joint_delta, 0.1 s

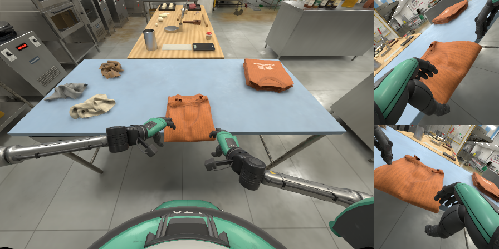R joints 21 63 -66 140 -17 -63 92, 366 -110 864, 31 21 -93, 95 -2 31, 60, tips 15 10 125, 21 84 126, 4 84 126, -13 85 122, -28 87 110. L joints 63 66 -93 130 14 -35 68, 406 86 874, 16 -24 -96, -83 49 -27, 75, tips 15 -2 124, 21 -92 126, 4 -92 125, -12 -93 122, -28 -94 108. Torso joints 289. Base. Head 0 48. Camera 112 0 1336, 61 0 -79, 0 -100 0

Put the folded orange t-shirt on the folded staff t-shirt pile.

R468517497486405546557505t500497500i500502500m500502500r500502500l500503500 L414519539514345512611503t500502500i500498500m500498500r500499500l500499499 B500500500
